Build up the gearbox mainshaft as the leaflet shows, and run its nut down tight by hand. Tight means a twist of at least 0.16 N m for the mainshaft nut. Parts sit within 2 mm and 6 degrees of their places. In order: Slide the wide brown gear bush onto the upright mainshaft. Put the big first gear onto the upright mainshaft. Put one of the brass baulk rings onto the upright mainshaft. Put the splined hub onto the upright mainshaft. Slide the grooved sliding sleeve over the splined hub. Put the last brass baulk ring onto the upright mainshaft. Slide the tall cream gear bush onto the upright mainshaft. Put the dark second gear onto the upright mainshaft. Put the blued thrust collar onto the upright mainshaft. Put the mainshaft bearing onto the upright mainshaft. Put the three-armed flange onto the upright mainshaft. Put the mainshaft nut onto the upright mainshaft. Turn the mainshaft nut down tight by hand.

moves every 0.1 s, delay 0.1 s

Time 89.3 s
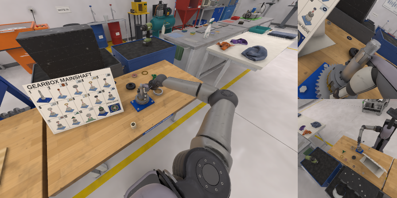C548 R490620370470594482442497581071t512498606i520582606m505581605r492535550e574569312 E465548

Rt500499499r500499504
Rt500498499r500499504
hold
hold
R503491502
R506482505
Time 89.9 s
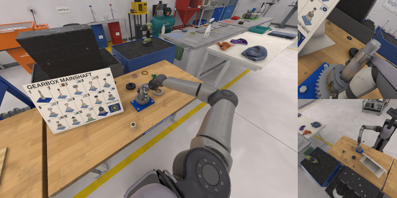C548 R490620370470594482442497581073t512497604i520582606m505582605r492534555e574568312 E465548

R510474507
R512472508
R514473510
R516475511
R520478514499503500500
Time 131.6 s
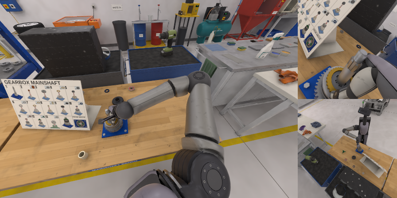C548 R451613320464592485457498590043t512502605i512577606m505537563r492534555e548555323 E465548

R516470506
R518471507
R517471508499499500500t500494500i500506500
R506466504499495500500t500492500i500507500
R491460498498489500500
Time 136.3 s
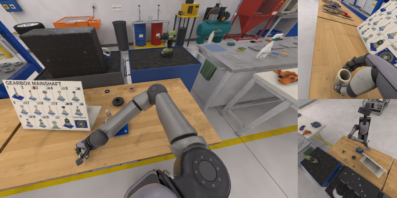C548 R420635280478589460413500550032t513518604i520562605m505562605r492534556e511571323 E465548

Ri500495500m500496500
Rt500499500i500495500m500501500
Ri500494500m500501500
Rt500506499i500498499m500497499
Rt501517496i499495498m500492498r500500498
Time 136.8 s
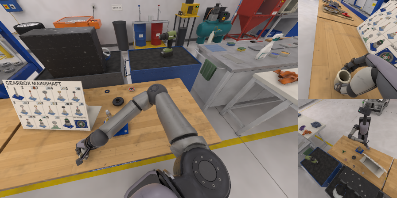C548 R420635280477589460413500550028t513517605i520556606m505560605r492534556e511571323 E465548

Rt501518496
Rt501513497m500495499r500500497
Rt501514496i499492498m500493498
Rt501517495i499491498m500491497r500500498
Rr500500498
Rt501517495r500500498
R500498499t502518495i499490497r499500498
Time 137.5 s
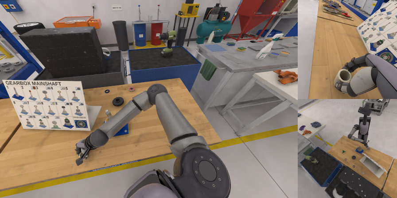C548 R420635280478589460413500550024t513521604i520557605m506559605r492534551e511571323 E465548

R500490500t502519494r499500498
R500480500m499490496r500500498
R501469502t502520494r500501498
R504461504500502500500r500501498
R509454512501504500500t502521494i499490497
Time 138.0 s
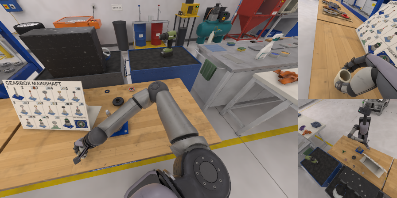C548 R421629281477589460413500550024t513521604i520557605m505558605r492534549e512566324 E465548

R515450519500507500500t502521493r500501499
R520449525500509500500t502522493i498489497m500490497
R523451528500510500500e539474499
R524452531500510500500t502523492m500489496e542479498
R525454532500509500500t502524492i499488497
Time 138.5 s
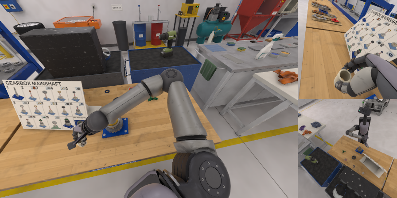C548 R427607290473589463419500559024t513521604i520557605m505558605r491536547e525552324 E465548

R525455534500509500500
R526457534500510500500i499488496
R528461536501510499500
R530467537501510499500
R530480536500508499500e535507494
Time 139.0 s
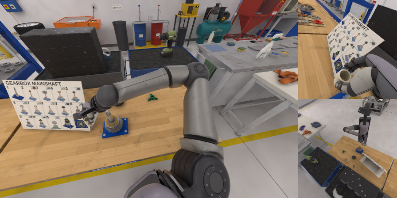C548 R440586307467589468430500572024t513521604i520556605m505558605r491536547e547545320 E465548

R527492532500505500500
R521502525500503500500
R515505517
R508505508
hold
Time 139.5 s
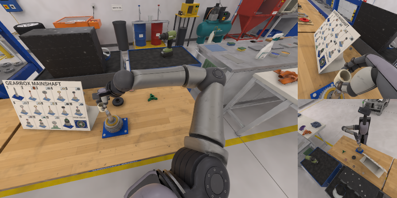C548 R450584319465589471435500576024t513521604i520556605m505558605r491536547e556549319 E465548

hold
hold
R499504499504500496500
R498508499507500493500
R498512498506500494500
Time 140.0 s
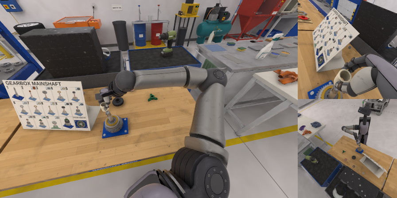C548 R451586320468591473435500576024t513521604i520556605m505558605r491536547e557550319 E465548

R498513498
R500515499501500499500
R500515499
R500515499
R499516499
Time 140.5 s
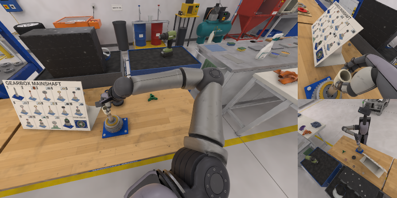C548 R451592320471593477435499576024t513521604i520556605m505558605r491536547e554549319 E465548

R499519499
R499523499
R499525499e498512504
R500527499
R500526499
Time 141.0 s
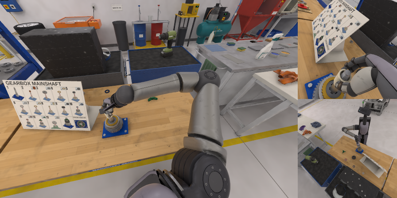C548 R451603320471593477435499576024t513521604i520556605m505558605r491536547e553554321 E465548

R500525499
R499521499
R499517499
R499510499
hold
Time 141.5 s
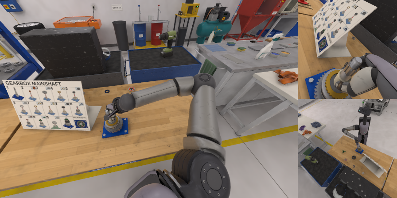C548 R451612320471593476435499576024t513521604i520556605m505558605r491536547e553557322 E465548

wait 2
Rt501512497i499494499m500494498
Rt500499500i500499500m500499500
Rt500498500i500502500m500501500
Rt500498500i500503500m500503500
Rt500497500i500504500m500504500
Rt500492500i500508500m500509500r500499502
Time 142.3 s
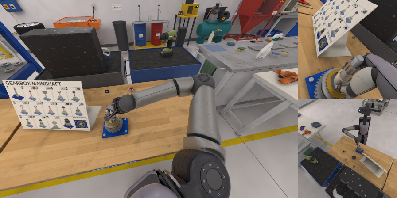C548 R451612320471593477435499576030t513518604i520560605m505561605r491536547e552557322 E465548

Rt500493500m500506500r500499504
Rm500503500r500499504
Rt500499500r500499505
Rr500499504
Rr500499504
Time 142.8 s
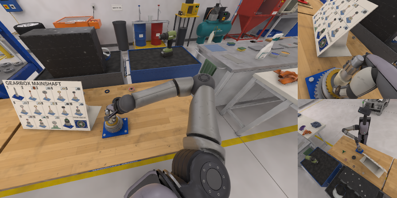C548 R451612320471593477435499576042t513512604i521566605m505566605r492534552e552557322 E465548

hold
hold
R503490502i499500500
R506480505
R510473508
R512471510
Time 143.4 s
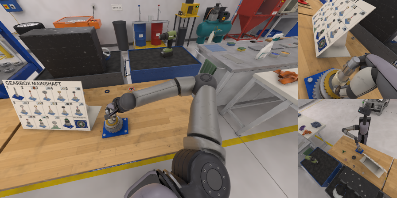C548 R452610321471593477435499576042t513512604i520566605m505566605r492534555e554556321 E465548

R514471512
R515474515t500496500i500504500m500505500
R515481525499500500500t500487500i500513500m500513500
R513491536t500482500i500517500m500518500
R507506547498500500500t500486500i500514500e503509501
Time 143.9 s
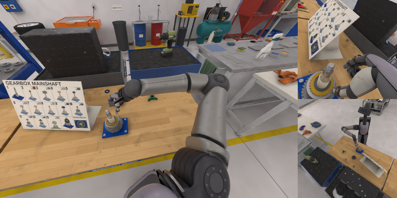C548 R458598328471593476435499576050t513508605i520571605m505571605r492534555e562554318 E465548

R500520553e491512507
R495530555498500501500
R493534555
R493535553499500501500
R494534552499500501500
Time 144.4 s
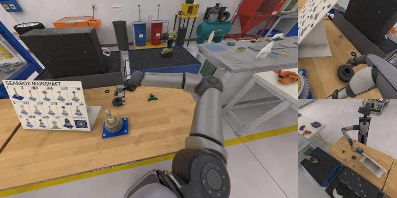C548 R459606351470592473435501576078t513494605i520585605m505585605r492534555e558559320 E465548

R494531547
R494527541
R495521531500500500500
R497514521
R498507511
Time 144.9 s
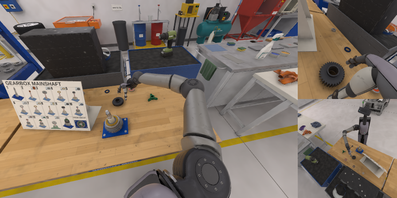C548 R456621372470591471435503576078t513494605i520585605m505585605r492534555e544566325 E465548

hold
hold
R500499499
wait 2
Rt500497499i500504498m500502500r500500501
Rt500488496i499513494m500509497r500499511
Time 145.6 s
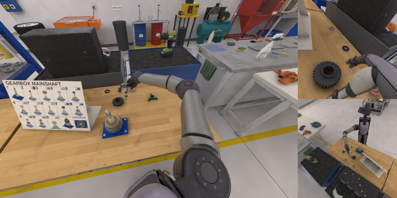C548 R456622374470591471435502576079t513494605i520585605m505585605r492534556e543567325 E465548

Rt498481490i499521488m499518492r498520535
Rt498479487i498521487m498522488r497553540
Rt500485488i499514490m498517489r497576520
Rt501492492i499507494m499510492r500562499
hold
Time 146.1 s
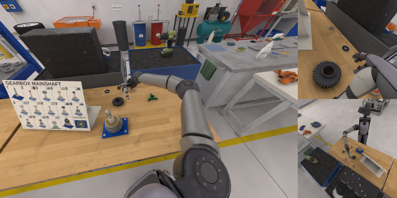C548 R456622374470591471435502576081t512470591i518609591m503609592r489601594e543567325 E465548

Rr501511494
R498500498t500502502i500495504m500496503r500496504
R489505493t500509508i500488509m500488509r500489509
R479511488t500511509i500488509r500489508
R472520484501499500500t500508507i500498501m500500499r500497502e483508502
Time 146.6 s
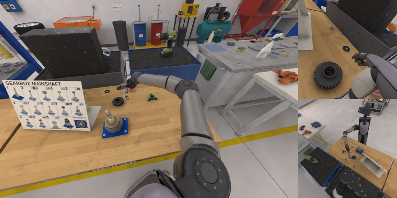C548 R454623373470591471435502576081t512474594i518603595m503604596r489603595e542567325 E465548

R472526484t501519508i500490503m500497500r500498501
R480527488t500498498i500498501m500498502r500498501
R490524494t500497498m500497503
R497520497t500494498m500498503
R500517498t501512504i500494502m500496501
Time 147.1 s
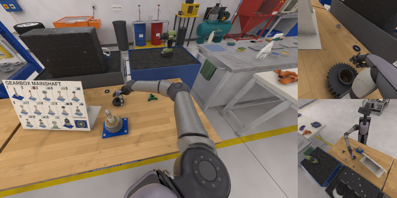C548 R445634369470591472434502575081t512480598i518597599m503600599r490599597e535571326 E465548

R500510499t502537507i499480506m500488503
Rt500502500i500501499m500499500
R500501499t500510502i500494502m500497501r500496503
Rt499479493i500508497m500506499r500500499
Rt500485495i500507497m500499502r500494503
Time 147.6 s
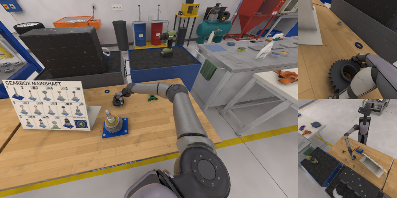C548 R445638369470591472434502575081t513495603i518592601m503594601r490596599e534573326 E465548

Rt500486495r500494503
Rt500494498m500497503r500496503
Rt500497499m500496503r500495502
Ri500501500m500496503r500494501
Rm500494502
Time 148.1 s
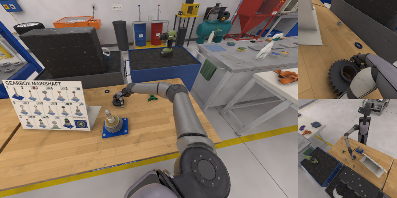C548 R445637369470591472434501575081t513480598i518600598m503592604r490593601e534573326 E465548

Rt500501500m500499500r499499501
R500500498t500523506i499489504m500492500
Rt502546506i499476507m500484501
Rt504562497i499467505m500478500
Rt504550492i500473503
Rt503557488i499466503m501472498r500493501
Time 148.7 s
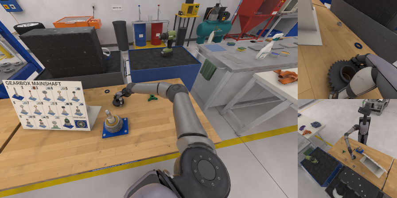C548 R445637369470591472434501575075t514500604i517587602m503588605r490591602e534573326 E465548

Rt502557487r500489501
Rt501558487m501471498
Rt501559486r500490502
hold
hold
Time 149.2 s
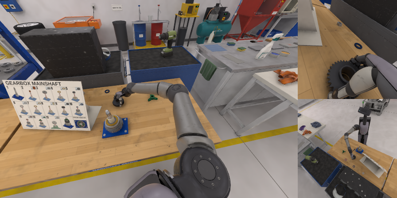C548 R445637369470591472434501575075t514499605i517586604m502587605r490585602e534573326 E465548

hold
R499494499499500500500
R499487499
R499480499
R500473498t500560485i500467502m503472497r501493501
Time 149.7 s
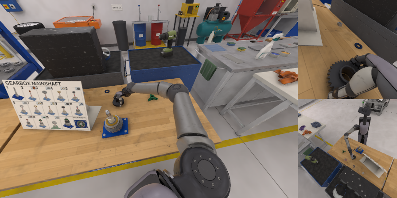C548 R445636368470591471434502575076t514499606i517587604m501587605r489586603e535571326 E465548

R501464494
R502457489e512480499
R502450480e518476497
R504446472e522474495
R505445465
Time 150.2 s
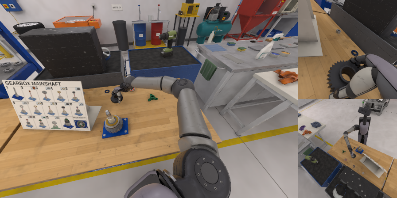C548 R446620364470591471434502575077t511499605i519587604m503588605r489587602e541562325 E465548

R506446461
R506448459
R505449458500501500500
R505450457
R506453455t505561486i497468502m502470498r502491501e516483490
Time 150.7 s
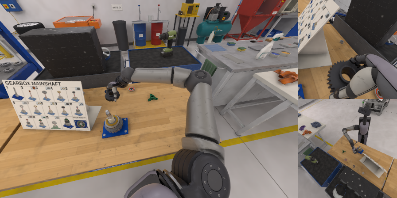C548 R448597347469591472435501576077t511498605i519587604m503588605r489587602e550550321 E465548

R506458451e515487491
R506466449
R505481450
R504495455
R503505465
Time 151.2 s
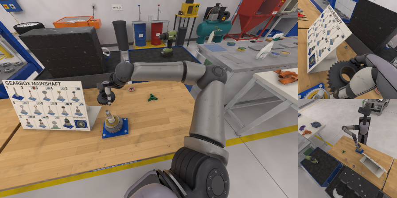C548 R450583328469591472435501576077t512498605i518588604m503588605r489586602e555546318 E465548

R502507476
R502504486
hold
R500498497
hold
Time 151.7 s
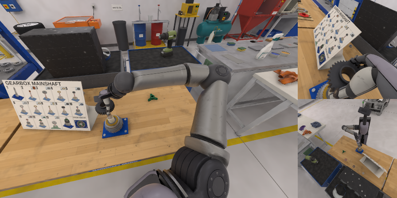C548 R452586318469591472435501576077t512498605i518588604m503588605r489586602e556545317 E465548

hold
R498503500
R497508500500500499500
R498512500
R498512499
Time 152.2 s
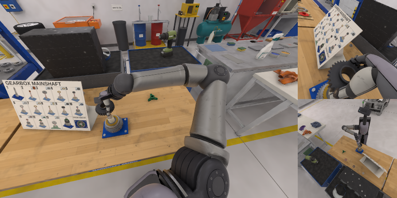C548 R451588318470591472435502576077t512498605i518588604m503588605r489586602e555545317 E465548

R499517498500500500500t505560486i497469502r503490501
R500522498
R501526498e499513505
R500526499e499513505
R500522499
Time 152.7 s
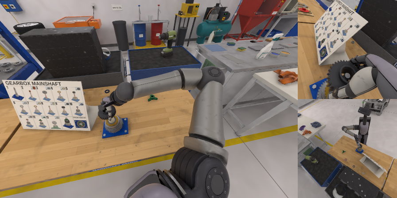C548 R451599318470591471435503576077t515498605i517588604m503588605r489586602e554548319 E465548

R500515499
R500507498
hold
Rt501560486
hold
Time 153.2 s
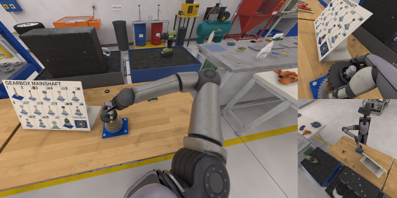C548 R451605318470591471435503576077t514498605i516588604m503588605r489586602e553551320 E465548

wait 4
Rt500560486i498470502
hold
hold
hold
R501497498502500499500
R501497498503500498500
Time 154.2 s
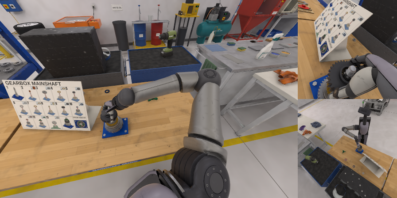C548 R451605318470591471435503576077t513498605i516588604m503588605r489586602e553551320 E465548

R501497498503500497500t501560486i499470502m502469497r503489502
R500498498503500497500
R500499498
R500500498
R500500499
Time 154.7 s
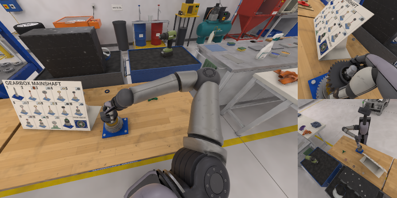C548 R451605318473593475435502576077t512498605i517587604m503588605r490586603e552550320 E465548

R500501499
R500502499
R500504498
R500505498
R500505498
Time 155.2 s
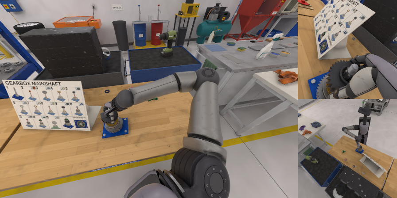C548 R451606318473593475435502576077t512498605i517587604m503588605r490586603e552550321 E465548

R500505499
R500506499i498472502r503490502
R500498499
hold
hold
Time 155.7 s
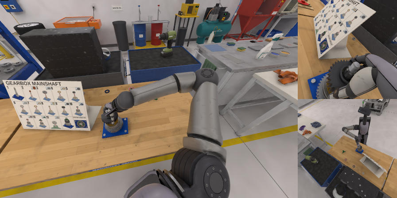C548 R451607319473593475435501576077t512498605i517588604m504588605r491587603e552551321 E465548

R499498499500500500500
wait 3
R500497498
R500496498
R499496499500500499500
R499496499500500498500t503560487m500468498r502490502
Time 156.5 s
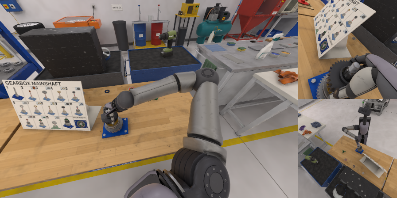C548 R451607318473593475435502576077t512498605i517587604m504588605r491587603e552550320 E465548

R499498499
R499500499
R500503499
R500505499
R500507499500500499500
